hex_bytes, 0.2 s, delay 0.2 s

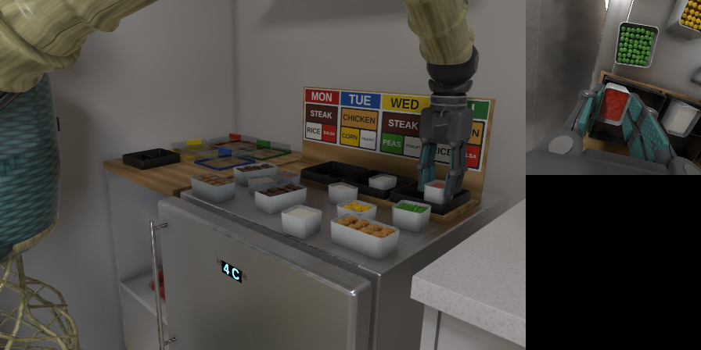R 348 248 803, 1 100 0, -68 0 73, 40. Base. Camera 315, 0 27 96, 100 1 0

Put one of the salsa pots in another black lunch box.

7FC7F782E800800800A88800800800
